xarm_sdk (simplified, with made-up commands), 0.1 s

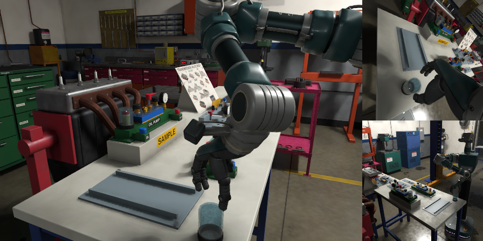R 383 -21 104, -1 0 -100, 57 -82 -1, 61, tips 15 9 124, 24 84 125, 6 85 125, -10 40 66, -21 39 59. Base. Camera 365 442 392, 16 -94 -28, -99 -17 -1
arm.set_servo_cartesian([383.4, -20.9, 103.8, -179.6, 0.3, 35.0])
arm.set_gripper_position(540)
arm.move_thumb(15.0, 8.5, 124.5)
arm.move_index(23.8, 84.4, 125.3)
arm.move_middle(6.3, 84.6, 125.3)
arm.move_ring(-9.7, 40.1, 65.8)
arm.move_little(-21.3, 39.5, 59.1)
base.move(0.0, 0.0, 0.0)

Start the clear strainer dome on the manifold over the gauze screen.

arm.set_servo_cartesian([383.3, -19.7, 86.3, -179.6, 0.3, 35.0])
arm.set_gripper_position(538)
arm.move_thumb(15.0, 9.0, 124.5)
arm.move_index(23.8, 84.6, 125.3)
arm.move_middle(6.2, 84.8, 125.3)
arm.move_ring(-9.7, 40.2, 65.6)
arm.move_little(-21.1, 39.5, 59.2)
base.move(0.0, -0.1, 0.0)
